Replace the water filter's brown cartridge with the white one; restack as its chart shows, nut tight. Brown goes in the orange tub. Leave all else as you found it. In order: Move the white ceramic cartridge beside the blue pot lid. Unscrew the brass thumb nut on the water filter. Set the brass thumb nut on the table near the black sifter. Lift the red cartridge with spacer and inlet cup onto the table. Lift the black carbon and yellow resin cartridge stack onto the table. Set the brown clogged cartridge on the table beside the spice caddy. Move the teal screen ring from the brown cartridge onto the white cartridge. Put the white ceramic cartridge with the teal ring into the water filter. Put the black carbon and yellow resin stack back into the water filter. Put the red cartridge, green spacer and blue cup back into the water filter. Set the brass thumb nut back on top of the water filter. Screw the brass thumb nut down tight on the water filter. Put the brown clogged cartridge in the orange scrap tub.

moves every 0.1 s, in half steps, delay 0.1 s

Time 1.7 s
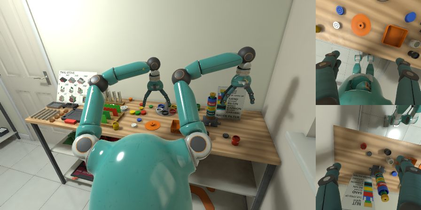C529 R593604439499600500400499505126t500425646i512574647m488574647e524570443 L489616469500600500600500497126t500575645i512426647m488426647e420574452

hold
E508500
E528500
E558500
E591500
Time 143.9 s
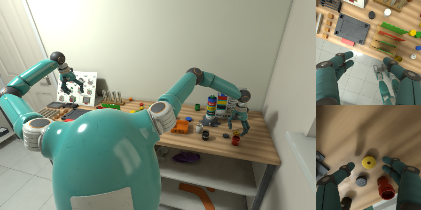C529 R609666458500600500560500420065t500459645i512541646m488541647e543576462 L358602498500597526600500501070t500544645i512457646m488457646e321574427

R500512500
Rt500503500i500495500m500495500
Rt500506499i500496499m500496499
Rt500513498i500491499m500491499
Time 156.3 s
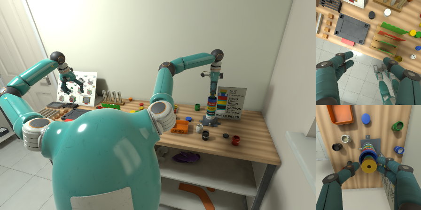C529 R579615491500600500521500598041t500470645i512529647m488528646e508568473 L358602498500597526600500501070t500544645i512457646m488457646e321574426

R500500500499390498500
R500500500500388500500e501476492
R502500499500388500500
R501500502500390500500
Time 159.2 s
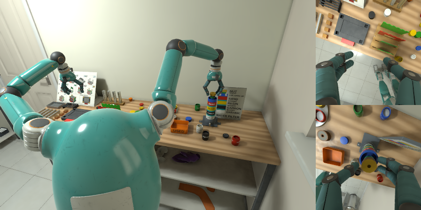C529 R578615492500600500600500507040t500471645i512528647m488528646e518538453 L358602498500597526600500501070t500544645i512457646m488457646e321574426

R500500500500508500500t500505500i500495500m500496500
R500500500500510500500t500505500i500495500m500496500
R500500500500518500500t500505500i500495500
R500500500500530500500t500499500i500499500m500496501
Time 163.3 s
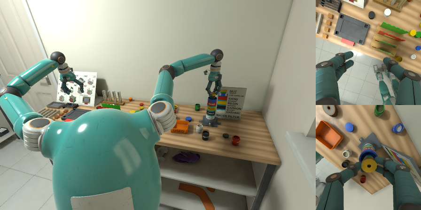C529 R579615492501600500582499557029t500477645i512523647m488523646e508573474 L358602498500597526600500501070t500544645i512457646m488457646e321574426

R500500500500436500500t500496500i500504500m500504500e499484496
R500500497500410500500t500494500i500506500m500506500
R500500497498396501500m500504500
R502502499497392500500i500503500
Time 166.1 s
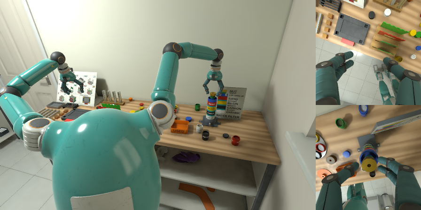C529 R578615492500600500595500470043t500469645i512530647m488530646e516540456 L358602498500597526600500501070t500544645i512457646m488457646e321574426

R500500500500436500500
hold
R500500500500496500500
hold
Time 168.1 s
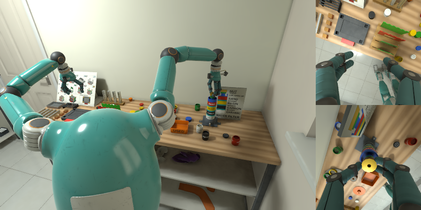C529 R579615492500600500507500400028t500478645i512522647m488522647e510551465 L359602498500597526600500501070t500544645i512457646m488457646e321574426

R500500500500608500500
R499500498501608502500
R499500498501608502500
R499500498500608500500t500512496i500490497m500492498
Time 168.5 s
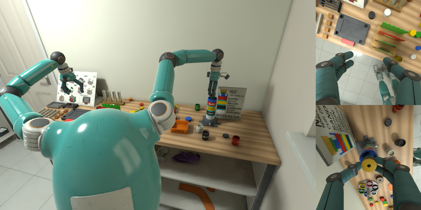C529 R579615492500600500433500426028t500477645i512522647m488522646e509557468 L359602498500597526600500501070t500544645i512457646m488457646e321574426

R499500498500610500500t500514495i500489497m500491497
R499500498501610502500t500516494i500488496m500490497
R499500498501608502500i500487496m500489497e500516507
R499500498500608500500
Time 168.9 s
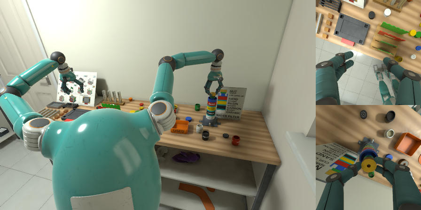C529 R579615492500600500401500487027t500477645i512521646m488522646e508561470 L358602498500597526600500501070t500544645i512457646m488457646e321574426

R499500498500610500500
R499500498500610500500t500511496i500491498m500493498
R499500498501608502500t500512496
R499500498501608502500
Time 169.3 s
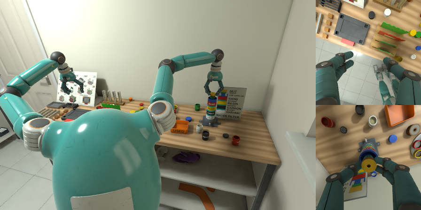C529 R579615491500600500422500563027t500477645i512521646m488522646e508565472 L358602498500597526600500501070t500544645i512457646m488457646e321574426

R499500498500610500500
R497500500500610500500
R497502500500610500500
R498502501501610502500
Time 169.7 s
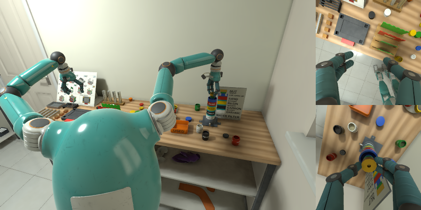C529 R579615491500600500491500600028t500477645i512522647m488522647e508569473 L358602498500597526600500501070t500544645i512457646m488457646e321574426

R498500501500608500500t500513496i500489497m500491498
R498500501500608500500t500515495i500488496m500490497
R498502501500602500500t500513496i500489497m500491497
R500502500500566500500t500511496i500490497m500492497
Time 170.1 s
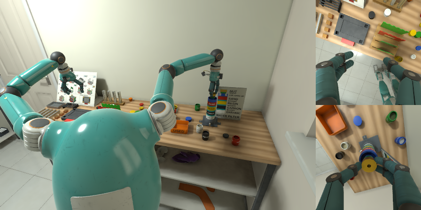C529 R579615492500600500565500576027t500478645i512522647m488522647e508573474 L358602498500597526600500501070t500544645i512457646m488457646e321574426

R500500500m500492498
Rt500513496i500489497m500491498
Rt500511497i500490497m500492498
Rt500508497i500493498m500494498
R500500500500498500500t500503499i500497499m500498499
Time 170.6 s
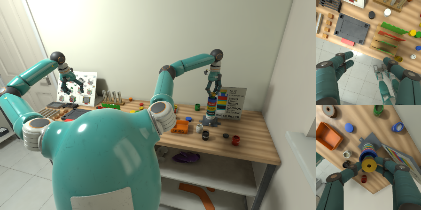C529 R578615492500600500584500554027t500478645i512522647m488522647e508574474 L358602498500597526600500501070t500544645i512457646m488457646e321574426

R500500500500494500500t500499500i500501500m500501500
R500502500500482500500t500498500i500502500m500502500
R500502500500468500500t500497500i500503500m500503500
R500500500500436500500t500496500i500504500m500505500e498484497
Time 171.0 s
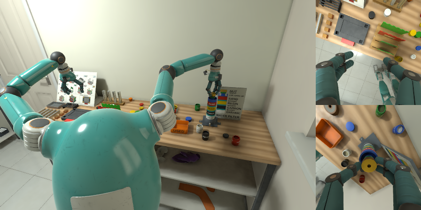C529 R578615492500600500576500564032t500475645i512524647m488524647e508574474 L358602498500597526600500501070t500544645i512457646m488457646e321574426

R499498498500408500500t500494500i500506500m500506500
R500498497500394500500m500504500
R502500499500392500500
R503500500500390500500
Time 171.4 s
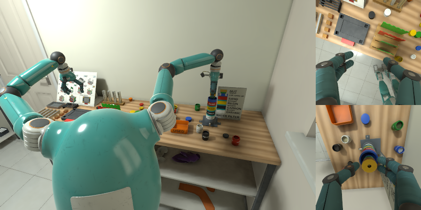C529 R579615491500600500514500599043t500470645i512529647m488529647e508570473 L358602498500597526600500501070t500544645i512457646m488457646e321574426

R502500499499390498500
R500500500499390498500
R500500500500392500500e500478493
R501500502500392500500
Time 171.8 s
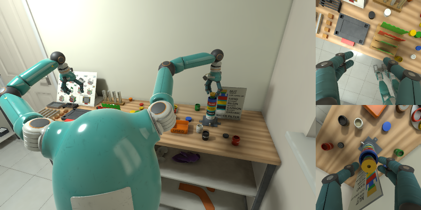C529 R579615491500600500438500578043t500469645i512530647m488529647e508566472 L358602498500597526600500501070t500544645i512457646m488457646e321574426

R501500502500390500500
R501500502499390498500
R500500500499392498500e500474490
R500500503500392500500
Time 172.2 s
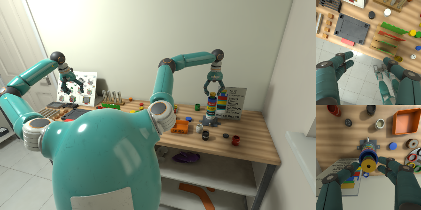C529 R579615492500600500400500509043t500469645i512530647m488529647e508562470 L358602498500597526600500501070t500544645i512457646m488457646e321574426

R500498503500390500500
R500500503499390498500
R500500500499390498500
R498500501500392500500
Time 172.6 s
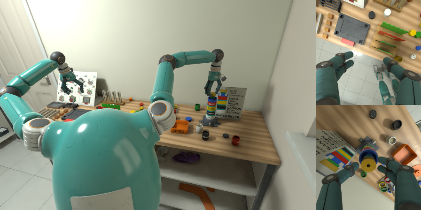C529 R579615492500600500418500442043t500469645i512530647m488529647e508558469 L358602498500597526600500501070t500544645i512457646m488457646e321574426

R500500500500392500500
R500500500500390500500e507470482
R498500501499390498500
R498498501499392498500
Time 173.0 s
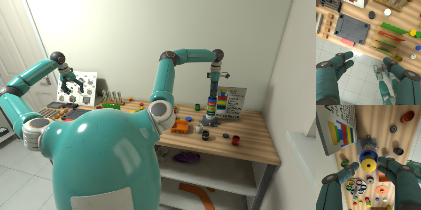C529 R579615492499600500485500401043t500469645i512530647m488529647e510553466 L358602498500597526600500501070t500544645i512457646m488457646e321574426

R498502501500392500500
R500500500500392500500
R499500498500390500500e512466476
R499500498500390500500 Le500504503
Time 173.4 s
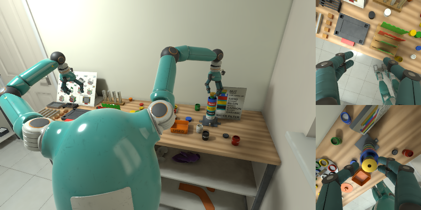C529 R578616492500600499569500428043t500469645i512530647m488529647e512545461 L358602498500597526600500501070t500544645i512457646m488457646e321574426

R499498498500392500500e517466470
R499502498499392498500
R500494500502398499500
R502502499500436500500
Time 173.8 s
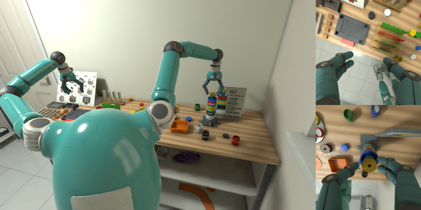C529 R578615492500600500599500489043t500469645i512530647m488529647e515540456 L358602498500597526600500501070t500544645i512457646m488457646e321574426

R500500500500476500500
hold
hold
R500500500500504500500t500504500i500495500m500496500
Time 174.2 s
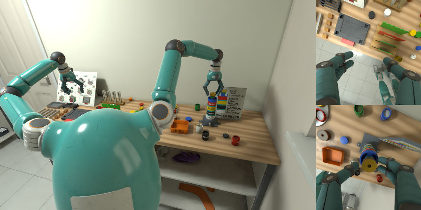C529 R578615492500600500600500509043t500469645i512530647m488529647e517538454 L358602498500597526600500501070t500544645i512457646m488457646e321574426

R502500499500506500500t500505500i500494500m500495500
R502500499500508500500t500505500m500495500
R500500500500512500500t500505500i500494500m500495500
R500500500500518500500t500505500i500494500m500495500
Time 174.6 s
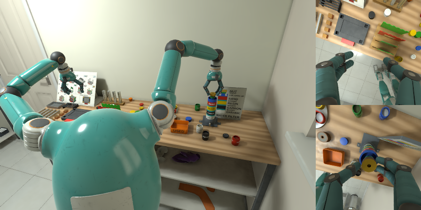C529 R578615492500600500600500504034t500474645i512525647m488525647e517539454 L358602498500597526600500501070t500544645i512457646m488457646e321574426

R500500500500530500500t500505500i500494500m500495500
R498500501500560500500t500502499i500497499m500498499
R498502501500590500500t500508497i500493497m500494498
R498502501501606502500t500513495i500489496m500490496
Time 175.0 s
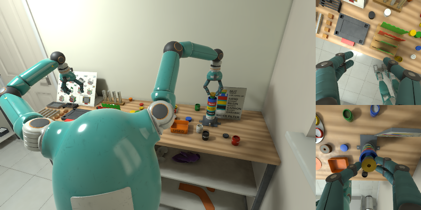C529 R578615492501600500595499470030t500476646i512523647m488523647e515540457 L359602498500597526600500501070t500544645i512457646m488457646e321574426

R500500500501608502500t500515495i500487496m500488496
R500500500501608502500
R500500500500610500500
R500500500500610500500t500510497i500491497m500492498
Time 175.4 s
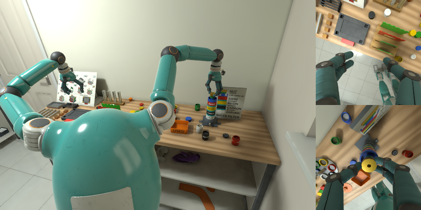C529 R579615492500600500536500407028t500477645i512522647m488522646e511548463 L359602498500597526600500501070t500544645i512457646m488457646e321574426

R500500500501608502500t500511496i500490497m500491498
R500500500501608502500t500513496i500489497m500490498
R499500498501610502500t500510497i500491497m500493498
R499500498500610500500
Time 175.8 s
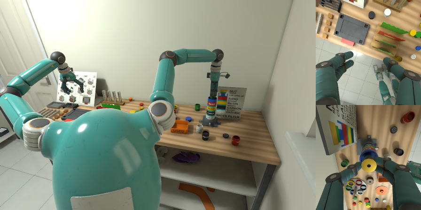C529 R579615492500600500457500410028t500477645i512522647m488522646e509554467 L359602498500597526600500501070t500544645i512457646m488457646e321574426

R499500498498608501500t500511497m500492498
R499500498501608502500t500513495i500490497
R499500498501610502500t500515495m500491497
R499500498500610500500t500516494i500489497m500490497
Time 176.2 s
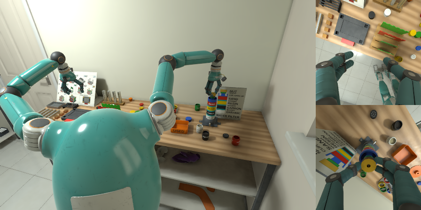C529 R579615492500600501405500468028t500476645i512521646m488521646e508560470 L359602498500597526600500501070t500544645i512457646m488457646e321574426

R499500498500610500500
R499500498500608500500
R499500498501608502500
R499500498501610502500
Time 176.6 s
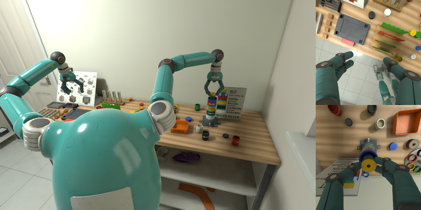C529 R579615492500600500411500546027t500477645i512521646m488521646e508565472 L359602498500597526600500501070t500544645i512457646m488457646e321574426

R499500498500610500500t500513496i500491498m500492498e501512504
R499500498500610500500t500514495i500490497m500490497
R499502498501610502500t500510497i500492498m500493498
R499502498501610502500
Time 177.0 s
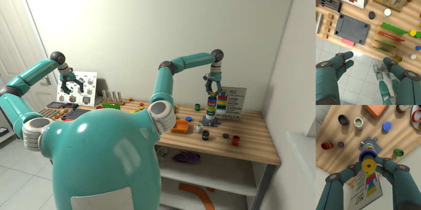C529 R579616491500600501473499596028t500477645i512522647m488522646e508568473 L358602498500597526600500501070t500544645i512457646m488457646e321574426

R497500500500608500500t500511497m500492498
R498502501500608500500t500513496i500490497m500490497
R498502501500610500500t500514495i500489496
R498502501501610502500t500515495i500488496m500489496
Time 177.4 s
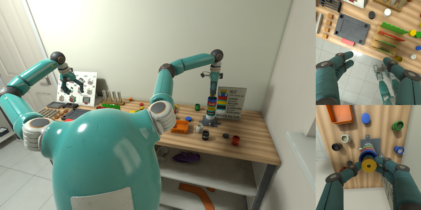C529 R579616492501600500550500586028t500477645i512522647m488522646e508572474 L358602498500597526600500501070t500544645i512457646m488457646e321574426

R500502500501602502500
R500500500500564500500
R500500500500524500500
Rt500512496i500490497m500491497
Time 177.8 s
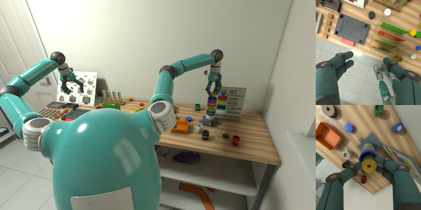C529 R578616492500600500585500553027t500477645i512522646m488522646e508574474 L358602498500597526600500501070t500544645i512457646m488457646e321574426

Rt500510497i500492498m500492498
Rt500507498i500494499m500494499
R500500500500498500500t500503499i500498499m500498499
R500500500500494500500t500499500i500501500m500501500
R500502500500482500500t500498500i500502500m500502500
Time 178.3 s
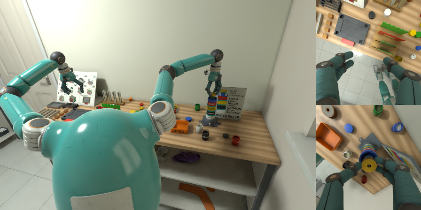C529 R578616492500600500584500554030t500476645i512523647m488523646e508574474 L358602498500597526600500501070t500544645i512457646m488457646e321574426

R500502500500468500500t500497500i500503500m500503500
R500500500500438500500t500496500i500504500m500504500
R502498499499412498500t500495500i500505500m500505500
R502498499499398498500
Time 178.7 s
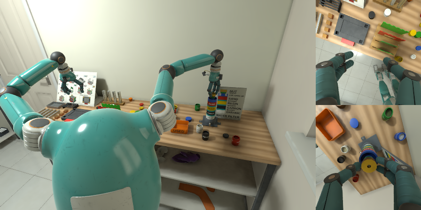C529 R579616492500600500554500584037t500472645i512527647m488527646e508573474 L358602498500597526600500501070t500544645i512457646m488457646e321574426

R500500500500396500500t500497500e499480496
R502500499500396500500
R500500500500396500500
R500500500499396498500
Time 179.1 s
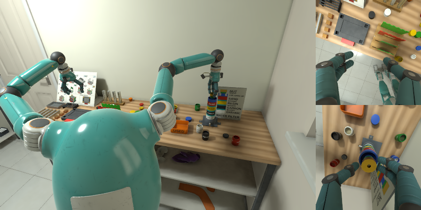C529 R579616491500600501480499598043t500470645i512529647m488529646e508569473 L358602498500597526600500501070t500544645i512457646m488457646e321574426

R500500500499394498500
R500500500499394498500
R502500499500396500500e501478492
R501500502500396500500
